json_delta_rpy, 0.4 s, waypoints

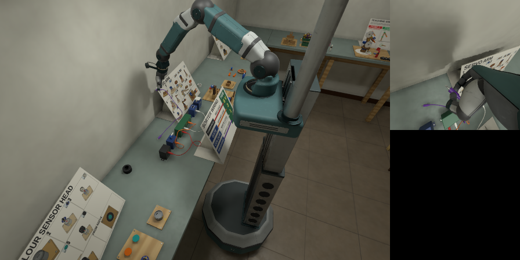R 631 -162 299, -5 51 -86, 39 -78 -48, 0, tips 19 35 105, 19 55 108, 6 45 63. Base. Camera 119 848 1043, 19 -69 -70, -96 -27 0

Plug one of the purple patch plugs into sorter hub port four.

{"arm": {"position": {"x": -64.2, "y": -30.1, "z": -80.1}, "rotation": {"roll": 1.1, "pitch": 0.3, "yaw": -10.8}, "thumb": {"thumb_x": 2.0, "thumb_y": 16.1, "thumb_z": -8.9}, "index": {"index_x": 3.0, "index_y": -14.9, "index_z": -10.0}, "middle": {"middle_x": 0.0, "middle_y": 1.0, "middle_z": -1.0}}}
